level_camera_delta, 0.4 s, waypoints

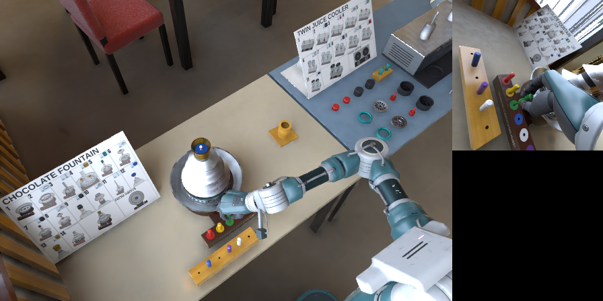R -23 1109 409, -13 99 6, -98 -14 16, 5, tips 15 35 124, 24 53 125, 7 56 125, -10 43 56, -22 42 51. Base. Camera 1222, -3 86 51, 100 3 0

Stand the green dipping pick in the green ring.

R500512500500500500495t499511497i499497499m499492497r499499500l500500501 B500500500
